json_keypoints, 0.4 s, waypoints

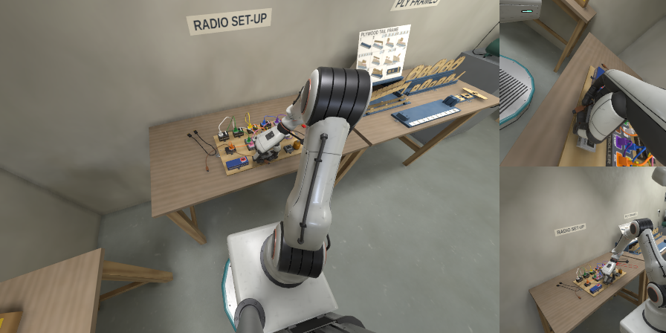R 514 -77 15, 1 -1 -100, -5 100 -1, 10, tips 25 45 154, 25 87 157, 9 64 89, -14 61 79, -31 59 72. Base. Camera 11 138 715, 57 -14 -81, -25 -97 0
{"arm": {"points": [512.6, -76.0, 135.4, 515.1, -91.5, 15.5, 513.6, -61.9, 15.3], "thumb": [24.6, 44.8, 154.5], "index": [24.9, 87.4, 156.8], "middle": [9.3, 64.1, 89.3], "ring": [-14.1, 61.1, 78.9], "little": [-31.1, 59.1, 71.9]}, "base": [0.0, 0.0, 0.000]}

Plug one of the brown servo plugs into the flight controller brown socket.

{"arm": {"points": [509.2, -77.9, 135.1, 515.5, -90.9, 15.2, 514.2, -64.4, 15.2], "thumb": [25.6, 46.6, 154.3], "index": [24.6, 86.7, 157.0], "middle": [9.3, 62.7, 98.2], "ring": [-14.1, 59.1, 84.4], "little": [-30.5, 57.1, 76.4]}}
